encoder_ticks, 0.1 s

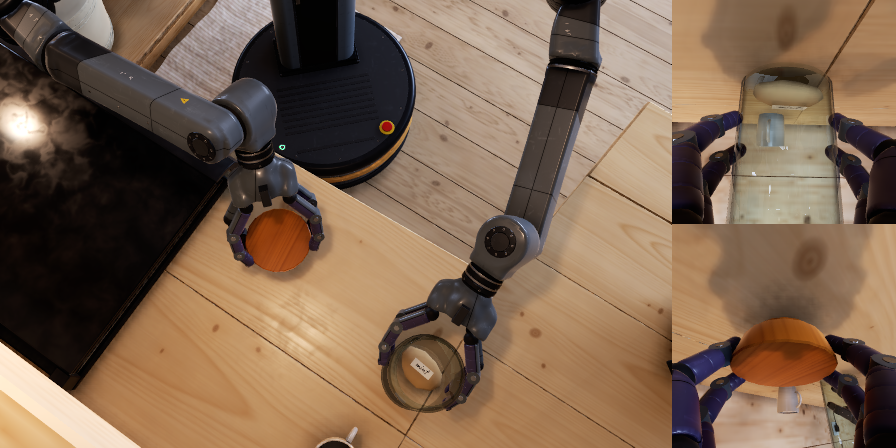R joints 75 63 -75 112 -121 70 139, 668 -192 69, 57 2 -82, -4 100 0, 94, tips 23 -57 176, 22 56 176, -22 57 176, -22 -58 176. L joints 89 24 -118 54 -11 18 20, 934 -5 68, 61 -61 -51, 71 70 0, 103, tips 22 63 176, 22 -59 176, -22 -58 176, -22 64 176. Torso joints 599. Camera 945 -141 1101, -27 5 -96, 20 98 -1
2905,2764,1199,3323,671,2850,3630,94,23,-57,176,22,56,176,-22,57,176,-22,-58,176,3064,2317,704,2664,1924,2250,2271,103,22,63,176,22,-59,176,-22,-58,176,-22,64,176,599

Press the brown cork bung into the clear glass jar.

2940,2748,1235,3306,717,2898,3593,80,22,-22,170,22,4,164,-22,6,164,-22,-5,164,3062,2318,707,2665,1924,2250,2269,88,22,25,172,22,-7,166,-22,-6,165,-22,10,168,599
